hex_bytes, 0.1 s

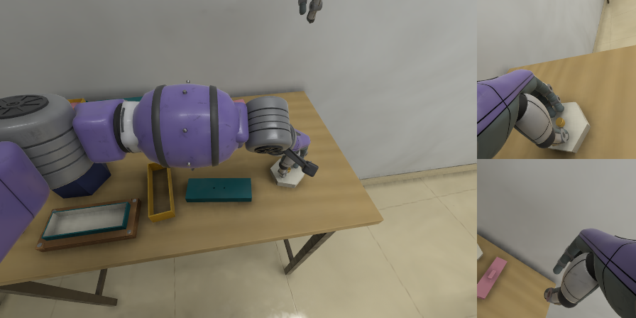R 134 130 477, 0 100 1, -16 -1 99, 15, tips 15 26 124, 15 67 125, 6 44 74, -10 40 66. L 122 402 296, 0 100 0, -65 0 -76, 27, tips 14 -26 125, 24 -68 126, 7 -68 126, -10 -40 66. Base. Camera 1283, 0 78 63, 100 0 0

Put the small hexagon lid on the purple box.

800800800800800800D8E800800800800800800800800800800800800800800800800800800CC480B7A68007F384E80080084E7FF800800800800800800
